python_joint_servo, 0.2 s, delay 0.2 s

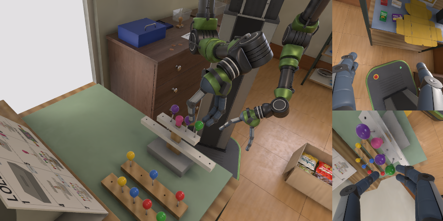R joints -30 11 106 -56 -94 -109, 562 -93 1024, 31 -14 -94, -54 79 -30, 36, tips 0 -27 145, 12 26 147, -12 26 147. L joints 0 -30 85 65 -67 23, 255 83 705, 44 -33 -83, -38 -91 16, 126, tips 0 75 145, 12 -74 147, -12 -74 147. Torso joints 710. Base. Camera 1063 -89 1455, -74 -16 -65, -29 95 10
right.servo_j([-0.523, 0.195, 1.849, -0.973, -1.637, -1.896])
right.gripper.move(0.036)
right.move_thumb(0.000, -0.027, 0.145)
right.move_index(0.012, 0.026, 0.147)
right.move_middle(-0.012, 0.026, 0.147)
left.servo_j([0.000, -0.526, 1.482, 1.143, -1.173, 0.402])
left.gripper.move(0.126)
left.move_thumb(0.000, 0.075, 0.145)
left.move_index(0.012, -0.074, 0.147)
left.move_middle(-0.012, -0.074, 0.147)
torso.move(0.710)
base.move(0.000, 0.000, 0.000)

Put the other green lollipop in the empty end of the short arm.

right.servo_j([-0.477, 0.265, 1.857, -0.919, -1.594, -2.034])
right.move_thumb(0.000, -0.028, 0.145)
